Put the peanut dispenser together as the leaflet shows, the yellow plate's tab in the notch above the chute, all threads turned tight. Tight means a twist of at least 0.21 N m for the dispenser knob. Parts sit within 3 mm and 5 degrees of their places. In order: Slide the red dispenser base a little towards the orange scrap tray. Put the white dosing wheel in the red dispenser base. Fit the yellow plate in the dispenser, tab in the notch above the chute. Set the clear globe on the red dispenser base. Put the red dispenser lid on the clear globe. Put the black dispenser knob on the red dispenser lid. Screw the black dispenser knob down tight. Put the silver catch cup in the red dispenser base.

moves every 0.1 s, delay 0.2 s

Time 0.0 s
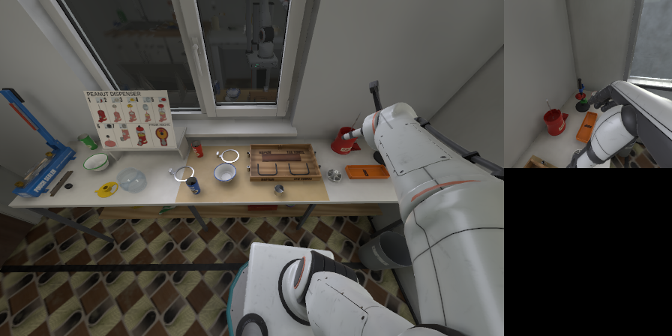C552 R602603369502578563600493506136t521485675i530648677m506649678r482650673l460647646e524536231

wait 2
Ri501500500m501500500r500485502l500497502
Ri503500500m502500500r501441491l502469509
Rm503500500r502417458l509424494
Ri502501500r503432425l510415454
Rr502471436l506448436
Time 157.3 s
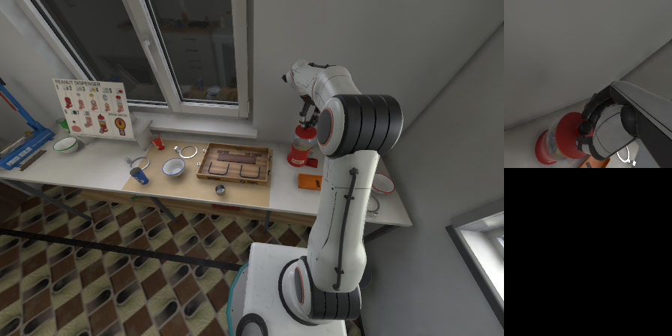C552 R567634426500600499587500550038t521536677i534595678m509595678r486559583l469557576e538546304

R501497499502470501500r500499506
R501498499502475501500l501500502
R501498499502477501500r500500502
R501498499501477501500
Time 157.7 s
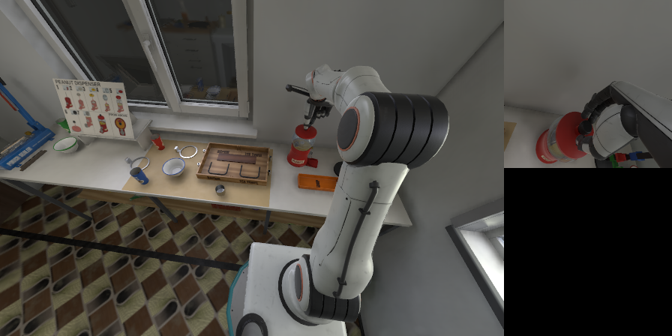C552 R566634426500600498553502585037t521537677i534595678m509596678r486557591l469556583e542541296

R501497499501477501500l500500501
R501498499501477501500
R501499499501478501500
R501499499501476501500
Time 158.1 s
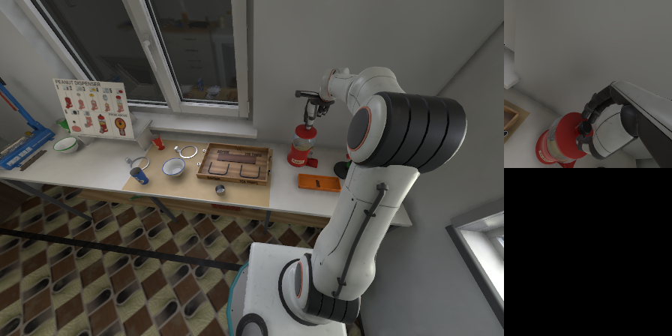C552 R566634426501600499516501599037t521537677i534595678m509596678r486557594l470556584e545541295

R500498499500474501500
R501498500500474501500
R500499500500471501500
R500499499500466502500
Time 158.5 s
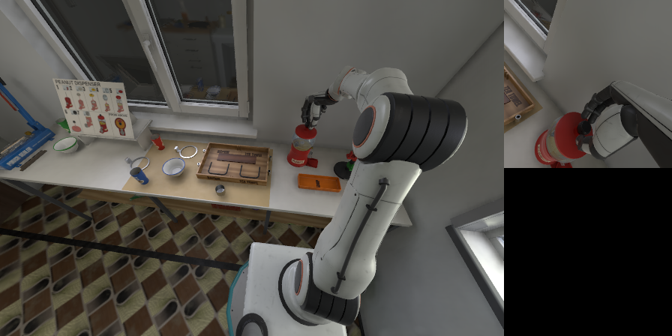C552 R566633426501600499480501598037t521537677i534595678m509596678r486557594l470556585e549543298

R500498499500463502500t500504500i500499501m500497500
R500499500500463502500t500506500i500496501m500495500
R500499499499462501500t500506500i500495500m500495500
R500499499499465501500t500501500i500493500m500495500
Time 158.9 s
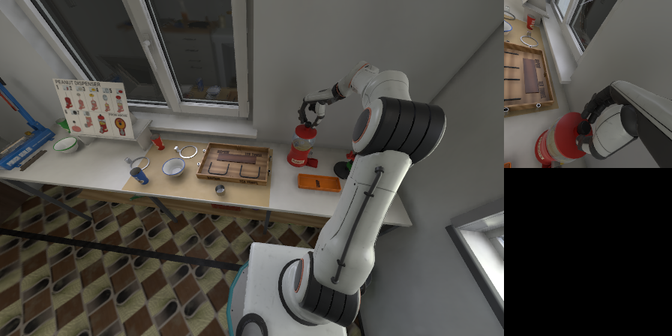C552 R566633426501600500441501581037t521537677i534595678m509596678r486557594l470556585e556551308

R500499500499469501500i500494500m500495500
R499499499499475501500i500494500m500495500
R499500499499487501500i500499499m500495500
Rm500495500
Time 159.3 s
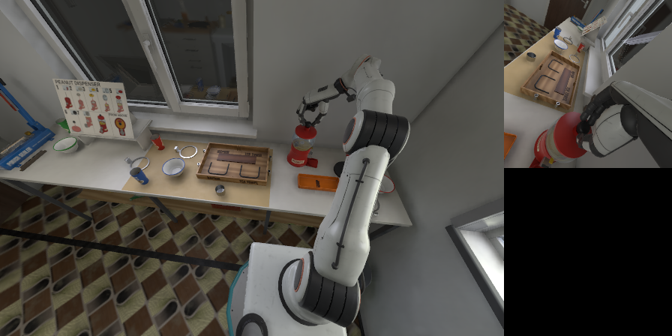C552 R566633426501600501408500539027t522541677i534589679m509589678r486557594l470556585e562567322

Rt500503499i499496499m500499500
R500500498499500500500t500509498i499493499m499498498r500500498l501500498
Rt500512497i499492498m499496497r500500496l501500496
Rt501515496i499491497m499494497r500500496
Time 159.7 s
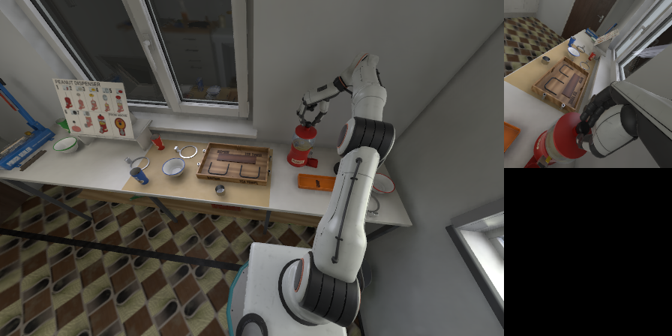C552 R566633426500600501403500522025t522540677i534588678m509584679r486557594l470556585e563573326

R500499498500504500500t501513497i499493498m500495498r500500496l501501496
R500498498500514500500r500500496l501501496
R501498498500523500500t502513497i498492498m500495498r500500496
R501499498500531500500t503515497m500494498r500501496l500501497
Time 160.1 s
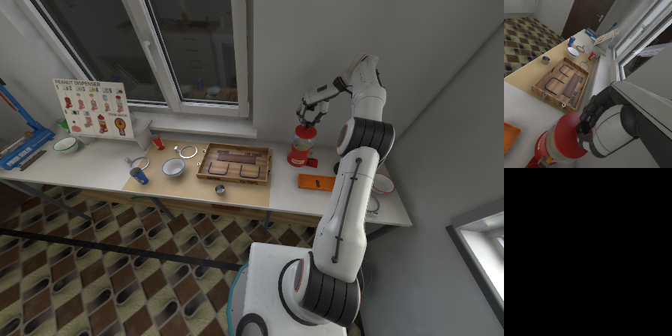C552 R566633425500600500403500525022t521542676i534586678m509584677r486557589l470556580e563572325

R500499498501537500500t503515496i498491497m500493497r500501496l500501497
R500499498502539499500r499501496l500501497
R500499498501538499500r499501497l500501497
R500499498501537499500
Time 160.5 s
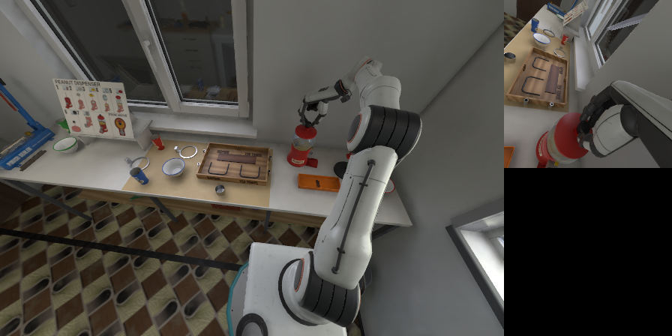C552 R566633426499600498422500563021t520542677i534586678m509584677r486558584l470558576e559557313

R500499498502533499500t504515496r500502498l500501498
R499499498502528499500
R499499498501526499500
R499499498500524499500r499502499
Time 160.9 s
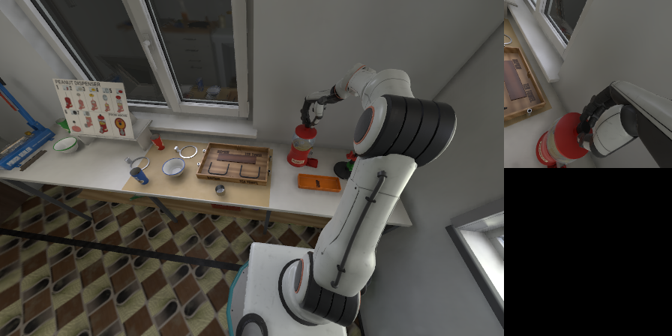C552 R567633426499600499461501592021t520542676i534586678m509584677r486558581l469559573e552545301

R499499498500524499500
R499499498500523499500
R498499498500522499500
R498499498500522499500
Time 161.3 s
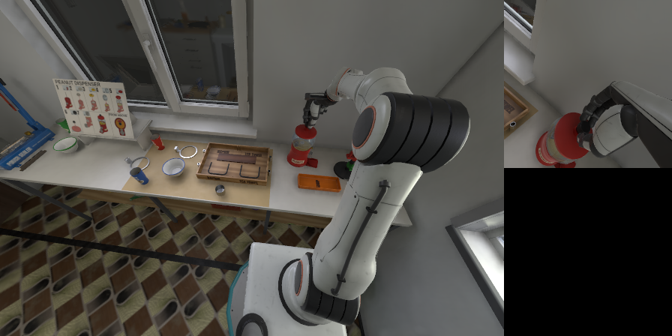C552 R567633426498600500503500600021t521543676i534586678m509584677r485561579l469560572e547541295

R498499498500524499500
R498499499499525499500
R498499499499524499500
R498499499499526499500
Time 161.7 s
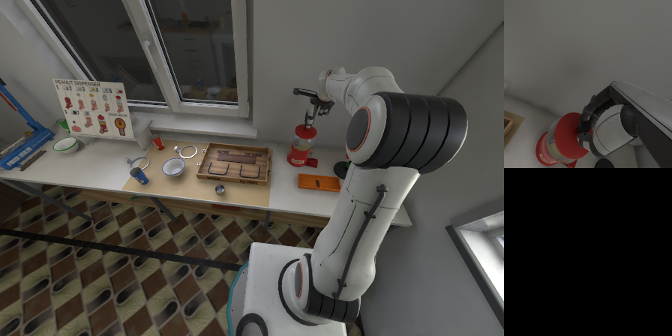C552 R567633426499600500537500593021t521543676i534586678m509584677r485561579l469560572e543540294

R499499499500532499500
R499500499499537499500
R499499499499540499500
R499499500499542499500t503514497m499494498
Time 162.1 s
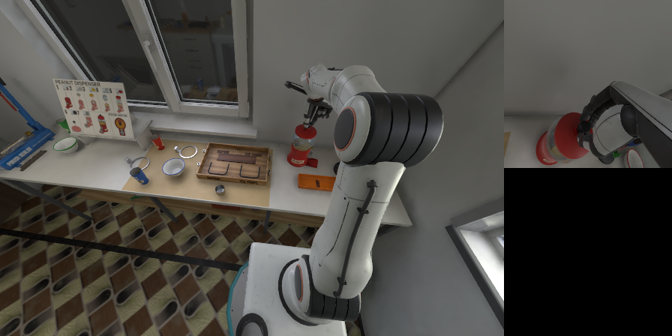C552 R567633426499600500567501575021t521543676i534586678m509584677r485561579l469560572e540542298

R499499500499540499500t501506499i499496499m500497499
R499499500499535499500t501500500i500501500m500501500
R499499500499522500500t501500500i500502500
R499499500499505500500t501499500i500502500m500502500
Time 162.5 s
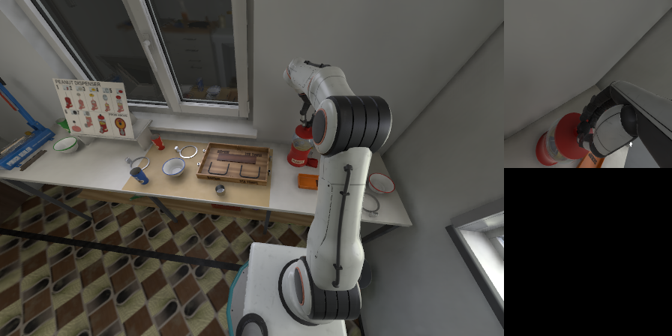C552 R567633425500600501599500517022t521542677i534586678m509584677r485561579l469560572e536551311

R500499499499488500500t500498500i500502500m500502500
R500499499499474500500t500496500i500504500m500504500
R501499499500465500500t500495500i500507500m500510500r500498506l501498505
R500499499501460500500t501498500m500510500r500498505l500498504
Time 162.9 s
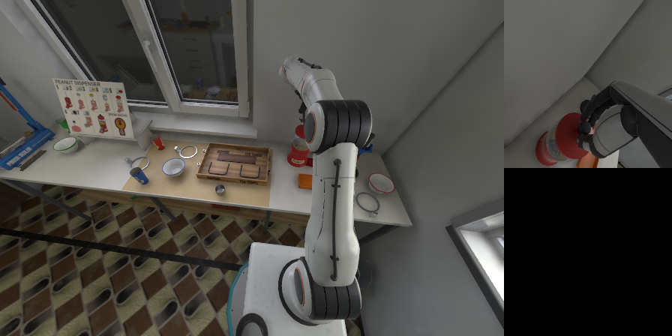C552 R567633425500600500600500506026t521540677i534589678m509587678r485561579l469560572e536554315

R500498498501459501500m500505500r500497509l501497508
R500498498501459501500r500500506l500499505
R500498498501462501500t500501500r500500505l500500504
R500498499502469501500r500500503l501500502
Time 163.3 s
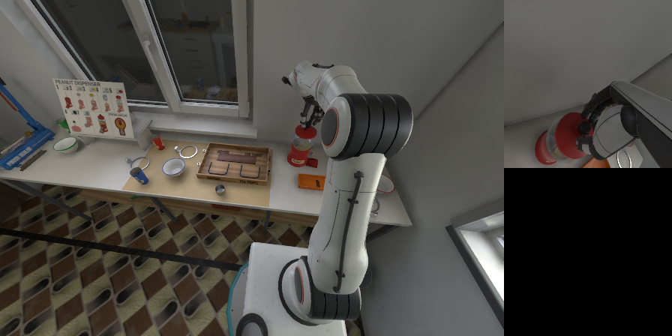C552 R567634426500600499581501559039t521536677i534595678m509597678r486558586l469557577e539544302

R501498499502474501500r500500503l501500502
R501499499501476501500r500499502l501500502
R501499499501477501500r500499502l501500502
R501498499501478501500
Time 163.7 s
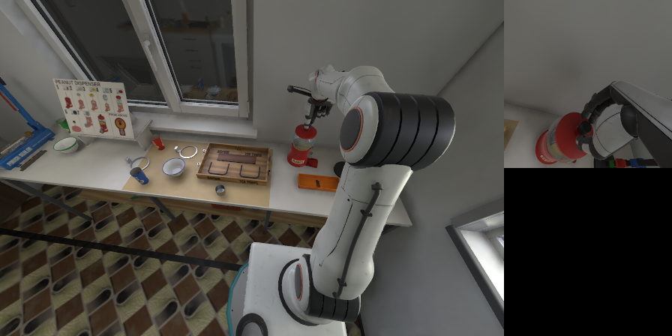C552 R566634426500600499543501590037t521537677i534596678m509596678r486558592l469556582e542541295

R501498499501478501500l501499501
R501499499501477501500
R501499499500476501500
R500499499500475501500
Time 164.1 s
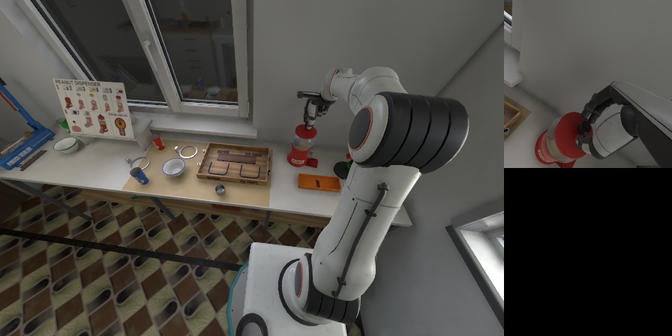C552 R567633426501600499515501599037t521537677i534596678m509596678r486557594l470556584e545541295

R500498499501474502500
R500499499500472502500
R500499500500468501500
R499499500500464501500t500502500i500498500
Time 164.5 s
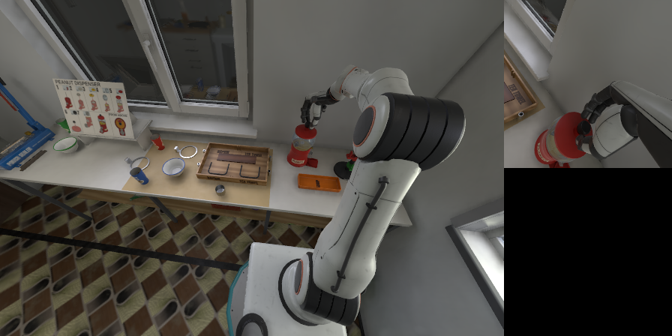C552 R566633426501600500473500596037t521537677i534596678m509596678r486557594l470555584e550544299

R499499499499462502500t500506500i500494500m500496501
R500499499499461502500
R500500499499463501500t500505500i499494500m500495500
R500500499499467501500t499500500i500494500m500494500
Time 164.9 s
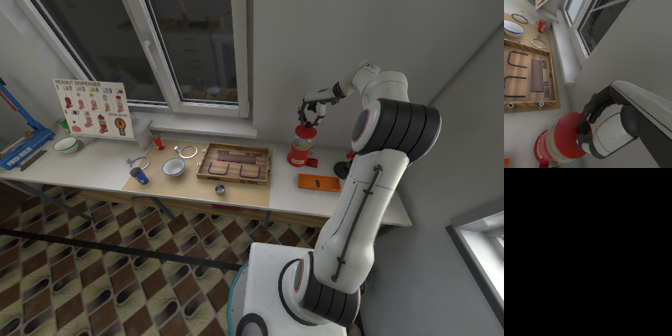C552 R566633426501600501428501570033t522539677i534593678m509595678r486557594l470555584e557553310

R499500499498473501500i500494500m500494500
R499500499498483501500i500499499m500494499
Rm500494499
Rm500494500
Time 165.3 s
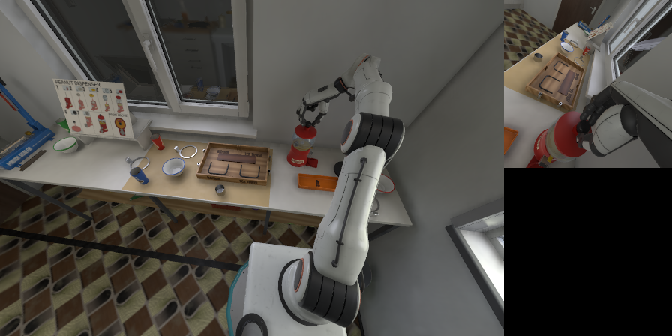C552 R567633426501600502405500531026t522541677i534588679m509589678r486557594l470555584e563570324

Rt501508498i499494499m500498499r500500499l500500499
R500499498499502500500t501514496i499491498m500496497r500500496l500500497
R500500498499512500500t502518495i499490498m500494496l501500496
R500499497500522500500r500500496l501501496
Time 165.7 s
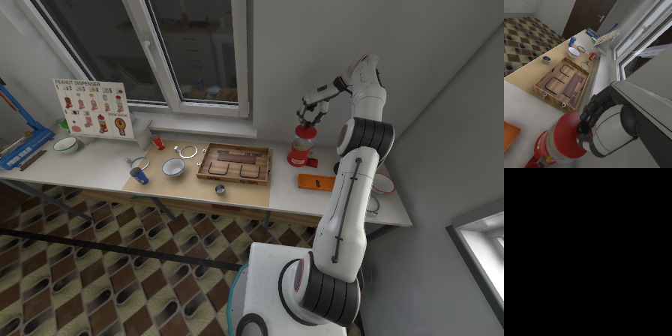C552 R566633426500600500402500522024t521541677i534587678m509584679r486557594l470555584e563573326

R500499497501530500500r500500496l501501496
R500499497501536500500r500501496
R500499497501539500500t504516496r500501496l501501497
R500499497501539500500i498491497r500501496l500501497
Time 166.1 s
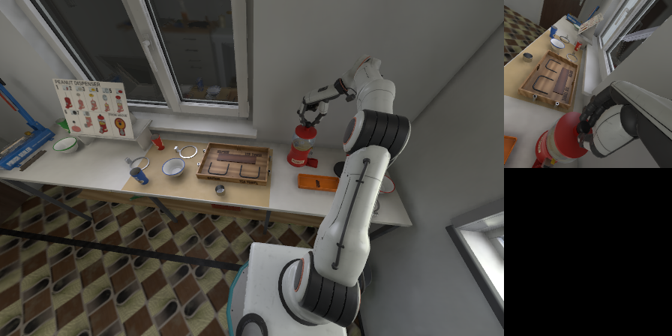C552 R566633426500600499413500548022t520543676i535586678m509585678r486557588l470556579e561562318

R499499497501538499500
R499499497501534499500r500501496l500501497
R499499498501528499500
R499499498501526499500
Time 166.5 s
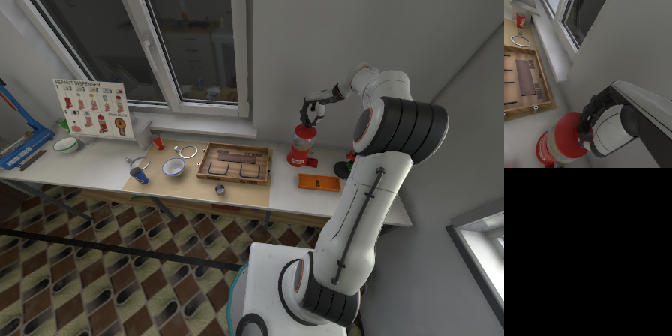C552 R567633426499600499453501589022t520543676i535586678m509585678r486558583l470558575e553547304

R499499498501525499500t504516496r499502498l500501499
R498499498500524499500
R498500498500523499500
R498500498500523499500
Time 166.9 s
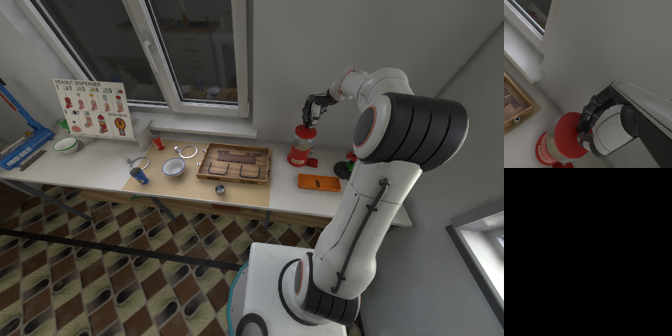C552 R567633426499600500488500599022t520543676i535586678m509585678r486558581l469558573e548542296

R498500498500522499500
R498500499500524499500
R498500499500524499500
R498500499500525500500
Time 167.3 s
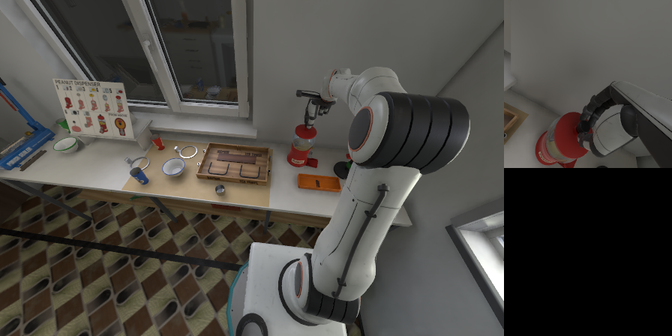C552 R567633426499600500526500596021t520543677i535586678m509585677r486560580l469559572e544540294

R498500499499526500500
R498500499499531499500
R499500499499536499500t505516496r500502499
R499499500499540499500
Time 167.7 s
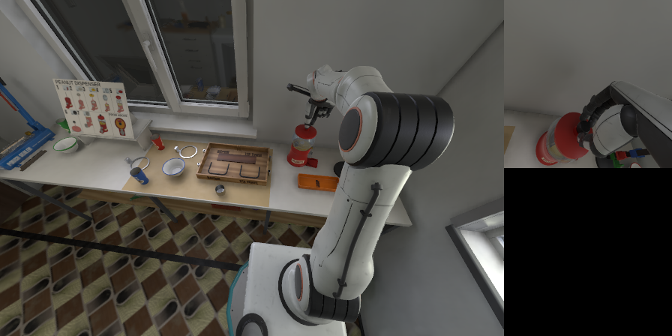C552 R567633426499600500560501580021t520543677i534586678m509585677r486560580l469559572e541541296

R499499500499541499500
R499499500499541499500t502508498i499495499m500497499r499500500
R499499500499537499500t499500500i501500500m500501500r500499500
R499500500499526499500t500499500i500501500
